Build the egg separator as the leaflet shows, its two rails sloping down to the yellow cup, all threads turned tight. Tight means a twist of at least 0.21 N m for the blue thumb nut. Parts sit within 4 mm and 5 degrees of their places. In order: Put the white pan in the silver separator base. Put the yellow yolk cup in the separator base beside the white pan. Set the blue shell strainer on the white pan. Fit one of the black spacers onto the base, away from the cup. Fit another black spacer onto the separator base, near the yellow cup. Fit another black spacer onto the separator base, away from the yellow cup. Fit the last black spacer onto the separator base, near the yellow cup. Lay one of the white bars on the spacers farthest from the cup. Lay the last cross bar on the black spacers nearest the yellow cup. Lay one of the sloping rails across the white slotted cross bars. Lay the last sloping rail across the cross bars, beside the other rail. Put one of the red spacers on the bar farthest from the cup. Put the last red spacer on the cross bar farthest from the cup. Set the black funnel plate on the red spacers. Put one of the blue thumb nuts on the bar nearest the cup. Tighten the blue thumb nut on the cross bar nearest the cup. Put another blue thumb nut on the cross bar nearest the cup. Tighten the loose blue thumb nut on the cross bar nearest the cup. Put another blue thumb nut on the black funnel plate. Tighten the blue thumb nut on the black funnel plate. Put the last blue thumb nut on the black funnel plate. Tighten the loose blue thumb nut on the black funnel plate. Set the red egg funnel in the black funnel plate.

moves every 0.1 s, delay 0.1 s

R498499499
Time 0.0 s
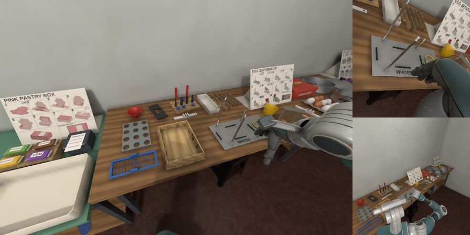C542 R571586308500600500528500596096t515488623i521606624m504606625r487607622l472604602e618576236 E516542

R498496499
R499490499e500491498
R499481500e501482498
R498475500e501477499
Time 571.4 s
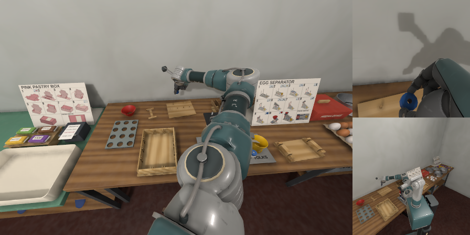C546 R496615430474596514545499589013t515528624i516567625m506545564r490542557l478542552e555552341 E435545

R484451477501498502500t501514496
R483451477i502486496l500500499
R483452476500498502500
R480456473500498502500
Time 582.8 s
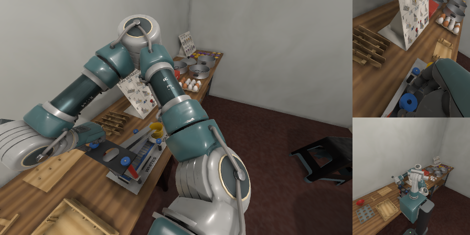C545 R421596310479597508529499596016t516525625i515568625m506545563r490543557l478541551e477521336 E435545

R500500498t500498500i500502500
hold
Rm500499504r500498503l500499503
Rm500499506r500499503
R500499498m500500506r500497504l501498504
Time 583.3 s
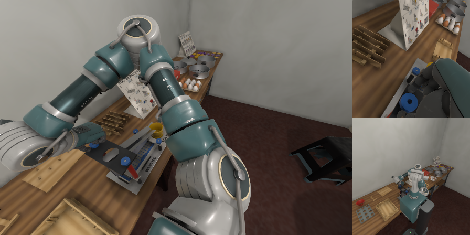C545 R421596310479597508529499596019t516523625i515570625m506544565r490542558l478541553e477521336 E435545

R498499498m500500506r500499505l501499504
R494498499m500500502r500499505
R490499501m500500502r500501503l500500503
R489499502m500500502r500500502
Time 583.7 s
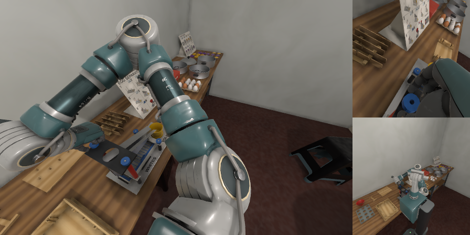C545 R419595310479597508529499596019t516523625i515570625m507544571r490540564l479539557e476521335 E435545

Rm500499503r500500502l500500502
Rt499500500m500500502
hold
hold
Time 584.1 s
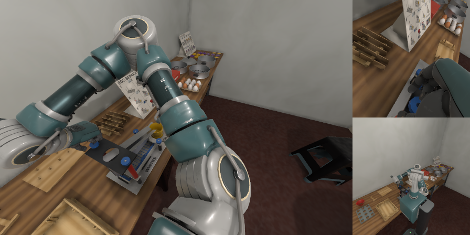C545 R417595310479597508529499596019t515523625i515570625m507544574r490540566l478539559e475521335 E435545

Rt500504500i500498500
Rt500506500i499495500
Ri500495500
R500500498t500504499i500496499
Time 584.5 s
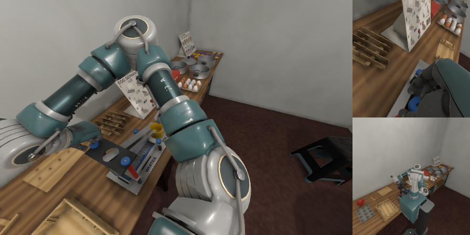C545 R417595310479597508529499596013t515527625i515567626m507544574r490540566l478539560e475521335 E435545

Rt500501500i500498500
hold
R500499497
R500499493
R500499490
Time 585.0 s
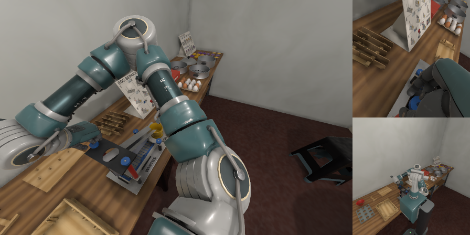C545 R417595310479597508529499596010t515529625i515565626m507544574r490540566l478539560e474521335 E435545

R504500490
R510500493
R515500494
R518500493i499497499
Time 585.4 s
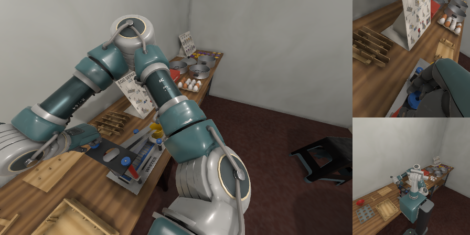C546 R419595307478597508529499596012t515529625i516568626m507544574r490540566l478539560e474521334 E435545

R519500491
R516500491i499489498
R511499501i500488498
R507500513i501489498
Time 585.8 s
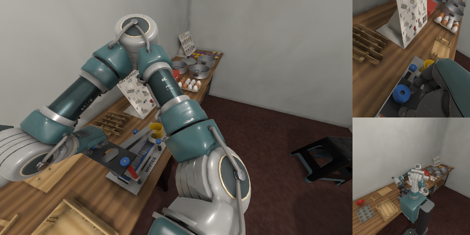C545 R424595306479597508529498596012t515529625i514568626m507544574r490540566l478539560e475521335 E435545

R500500516i501492498
R493500510i500498499
R488499504i499504501
R485500503t505504499i499505501
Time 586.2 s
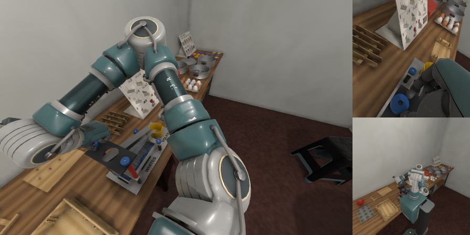C545 R424595311479597507529499596012t510525625i516560624m507544574r490540566l478539560e479522338 E435545

R484500505t507506499
R486500505t509509499e494498496
R489500495t507511498
R493499483t504510498
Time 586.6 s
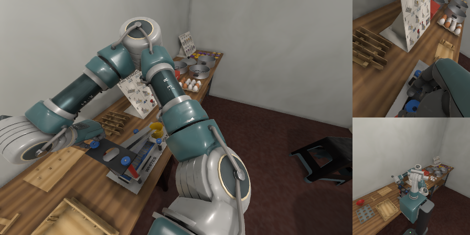C545 R418596313479597508529499596012t516527625i515564625m507544574r490540566l478539560e477522337 E435545

R501499481t499501500
R508499487t497497501
R514500493i500499500
R518500493
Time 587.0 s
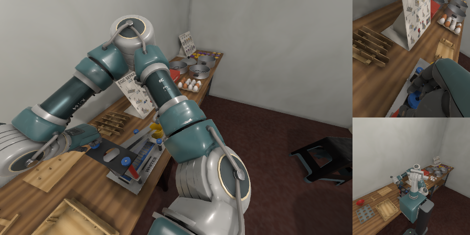C545 R418596307478597508529499596011t516530624i516569626m507544574r490540566l478539560e474521334 E435545

R520500491i499493499
R517500491i500489498
R511500501i500488498
R507500513i501489498
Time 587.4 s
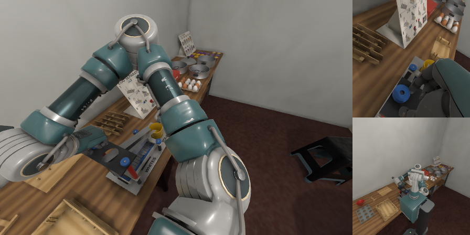C545 R424596306478597508529498596012t515529624i515568626m507544574r490540566l478539560e475521335 E435545

R500500516
R493500510i500499500
R488500504i499504501
R485500504
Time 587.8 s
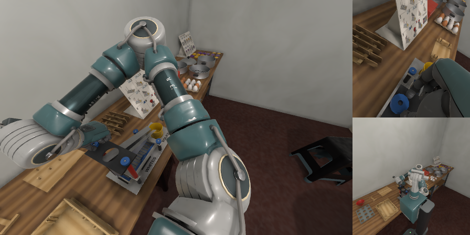C545 R424596311479597507529499596011t510526625i516560625m507544574r490540566l478539560e479522338 E435545

R484501505t507505499
R485501505t509508499i500502500
R489501495t508511499
R494499484t504509499e486496490
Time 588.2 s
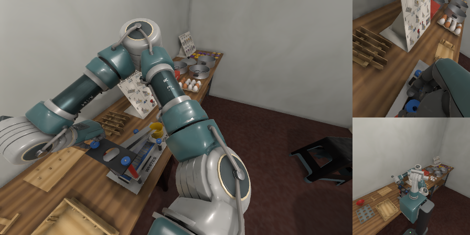C545 R418596313479597508529499596012t516527624i515564625m507544574r490540566l478539560e477523337 E435545

R501498481t499501500e490495491
R508498487t497497500
R514500493
R518500494i499495499
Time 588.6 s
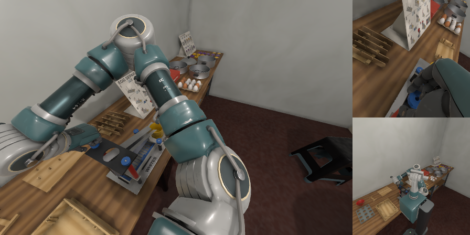C545 R419595307478597508529498596012t516530624i516570626m507544574r490540566l478539560e474521334 E435545

R518500491
R516500491i499489498
R511500501i500488498
R507500513i501489498
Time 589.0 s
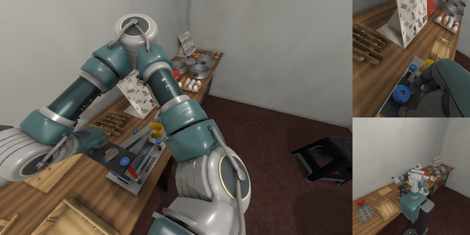C545 R424595306479597508529498596012t516529624i514568626m507544574r490540566l478539560e475520335 E435545

R500500515i501492498
R493500510i500498499
R488500505i499504501
R485500504t504504500i499505501
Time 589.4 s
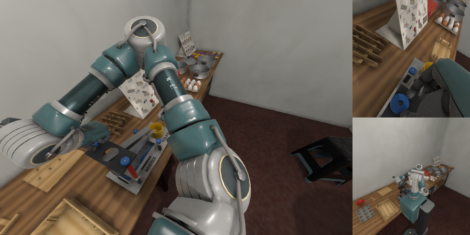C545 R424595311479597507529499596011t510525624i516560624m507544574r490540566l478539560e479522338 E435545

R485501505t507506500
R485501504t508509500
R489501495t507511499i500501500
R493499484t504510499
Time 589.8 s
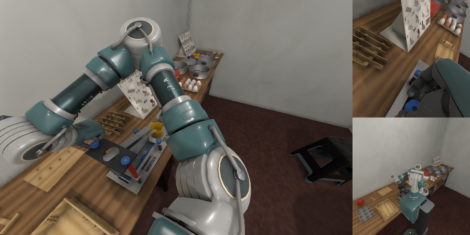C545 R418596312479597508529499596011t516527625i515564625m507544574r490540566l478539560e477522337 E435545

R501499481t499501499e490495492
R508499487t497497500
R514499493
R518500494
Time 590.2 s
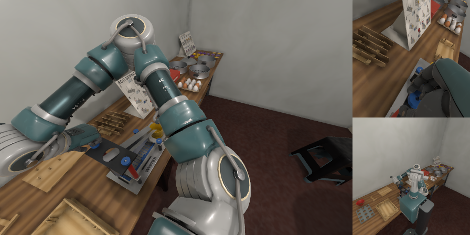C545 R418595307478597508529498596011t516530624i516569626m507544574r490540566l478539560e474521334 E435545

R519500491i499493499
R517500491i499489498
R512500501i500488498
R507500513i501489498
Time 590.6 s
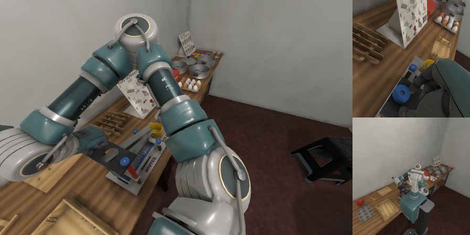C545 R425595306479597508529498596012t515529624i514568626m507544574r490540566l478539560e475520335 E435545

R500500515
R493500510i500499500
R488500505i499504501
R485500504i499505501
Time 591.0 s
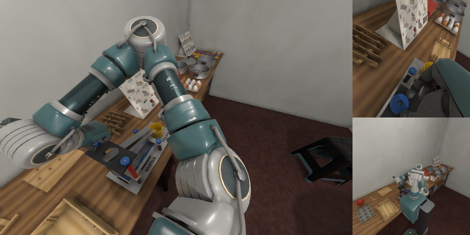C545 R424595311479597507529499596011t510526624i516560625m507544574r490540566l478539560e479522338 E435545

R484501505t507505500
R485501504t509509499
R489501495t508511499
R493499484t505510498
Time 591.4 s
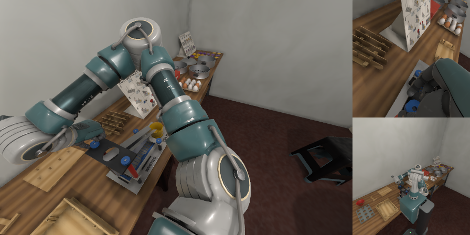C545 R418596312479597508529499596012t516527625i515564625m507544574r490540566l478539560e477522337 E435545

R496499483t499501500
R499499490t497498500
Rt497497501
hold
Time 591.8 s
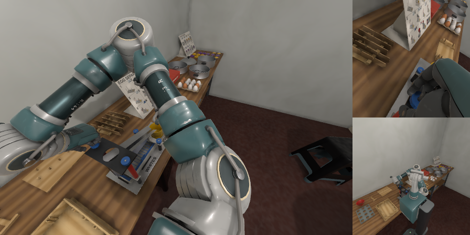C545 R417596308479597508529498596009t516531624i515566626m507544574r490540566l478539560e473522334 E435545

Rt499499500
R503499497i500499500
R508499496e503497501
R512499495e505496502
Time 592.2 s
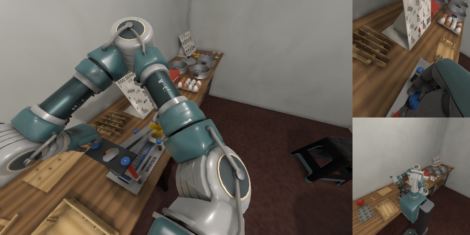C545 R417596308478597508529499596010t515529624i515566626m507544574r490540566l478539560e473522334 E435545

R516500493
R519500491i499495498
R518500490i499490498
R514500496i500487497
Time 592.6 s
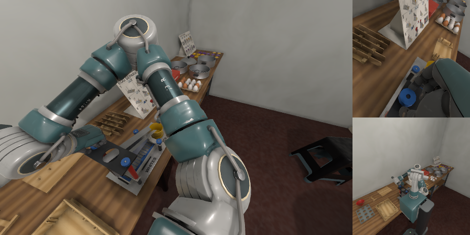C546 R423596306478597508529498596014t515529624i514572626m507544574r490540566l478539560e475521334 E435545

R509500508i501488497
R503501515i501491498
R496500513i500495499
R490500506i499503501
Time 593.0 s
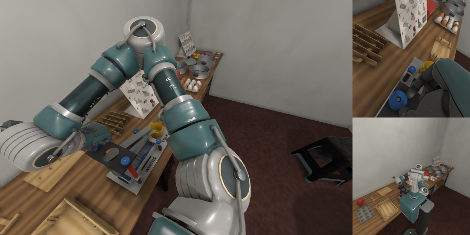C545 R425596310479597508529499596009t514528624i516560624m507544574r490540566l478539560e479522337 E435545

R487500504i499505502
R485500504t506504500
R485500505t509507500
R486501501t509510499i500501500
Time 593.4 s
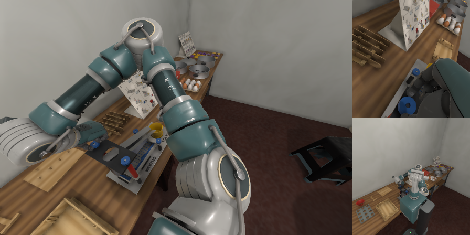C545 R420596312479597507529499596017t511522625i515564626m507544574r490540566l478539560e478522338 E435545

R490501490t506511499
R497499481t502505499
R505498483t498499500
R511499490t497497500
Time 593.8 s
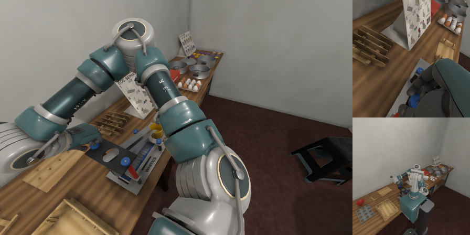C545 R417596308479597508529499596008t518532624i515566626m507544574r490540566l478539560e474522334 E435545

R516500494
R518500492i499494498e506497502
R517499490i499491498
R513500495i500488497
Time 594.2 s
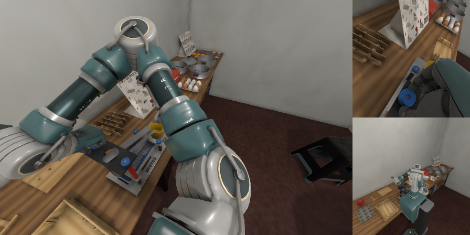C546 R423596306478597508529498596014t515529624i515572626m507544574r490540566l478539560e475521334 E435545

R510500508i501488498
R504501516i501490498
R497500513
R490500506i500502500
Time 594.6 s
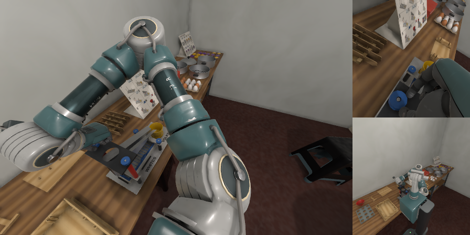C545 R425596310479597508529499596009t514527624i516560624m507544574r490540566l478539560e479522338 E435545

R486500504i499505501
R484500504t505504500
R485500505t508507500
R487501501t506510499i500499500
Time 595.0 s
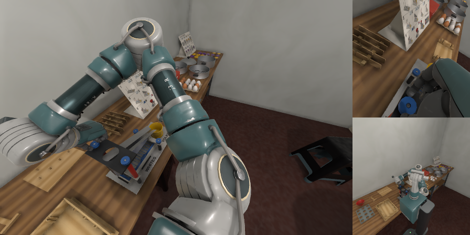C545 R420596312479597507529499596017t511522625i515564625m507544574r490540566l478539560e478522338 E435545

R491500490t503507499i500501500
R497499481
R505499483
R511499490t499499500
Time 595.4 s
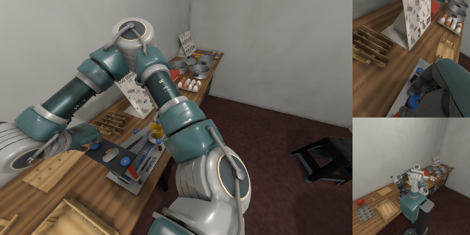C545 R417596308479597508529499596010t516530624i515566625m507544574r490540566l478539560e474522334 E435545

R516500494i499497500
R518500492i499494499e506497502
R517500491i499490499
R513500495i500488498
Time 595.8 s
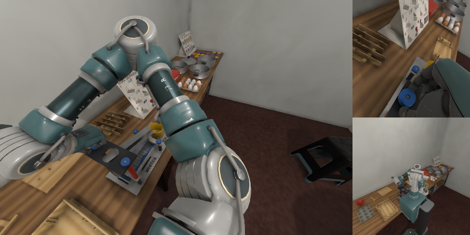C546 R423596306478597508529498596014t515529624i515572626m507544574r490540566l478539560e475521334 E435545

R509500508i501488498
R504501515i501490498
R497500513
R490500506i499502500
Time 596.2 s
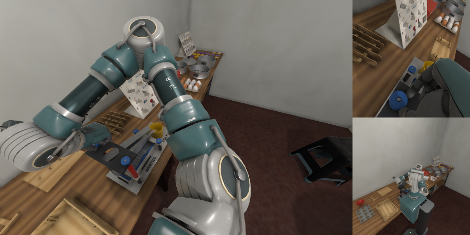C545 R425596310479597508529499596009t514527624i516560625m507544574r490540566l478539560e479522337 E435545

R486500504i499505501
R485500504t506505500i499505501
R485500505t508507500
R487501501t509510499
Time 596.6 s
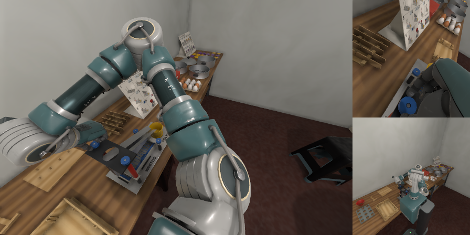C545 R420596312479597507529499596017t511522625i515564625m507544574r490540566l478539560e478522338 E435545

R491500490t506511499i500501500
R497499481t501505499
R504499483t498499500
R511499490t497497500
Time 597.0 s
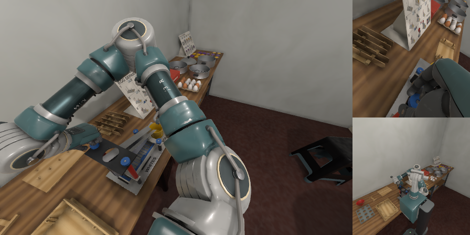C545 R417596308479597508529499596008t518532624i515566626m507544574r490540566l478539560e474522334 E435545

R516500494t498497500
R519500493i499494499
R517500491i499490498e505497502
R513500495i500488498
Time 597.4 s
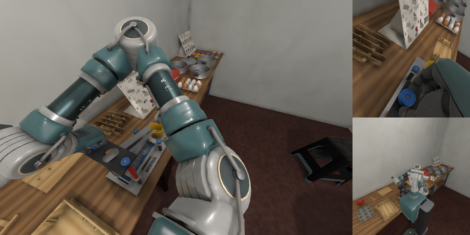C546 R423596306478597508529498596014t516529624i515572627m507544574r490540566l478539560e475522334 E435545

R509500507i501488498
R504500515i501490498
R497500513
R490500507i500502500
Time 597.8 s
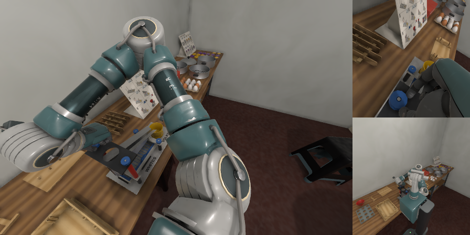C545 R425596310479597508529499596009t514527624i516559624m507544574r490540566l478539560e479522337 E435545

R486500504i499505501
R485500504t505505500i499505501
R485501505t507508500
R487501501t508510499
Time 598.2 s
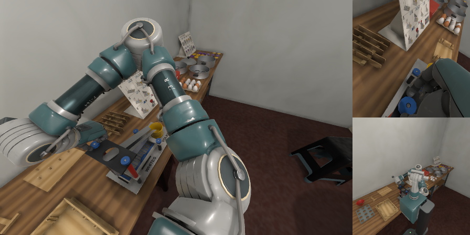C545 R420596312479597507529499596017t511522625i515563625m507544574r490540566l478539560e478522338 E435545

R490500490t506511499
R497499482t502506499
R505499483t498499500
R510499490t497497500
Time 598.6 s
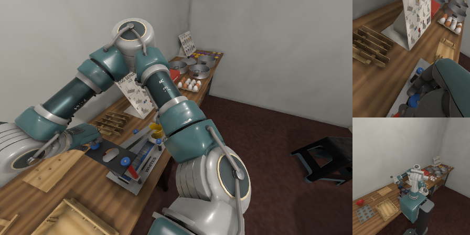C545 R417596308479597508529499596007t518533624i515565625m507544574r490540566l478539560e474522334 E435545

R512500494t498497500
R512500494i499495499
Ri499492498
Ri499490498
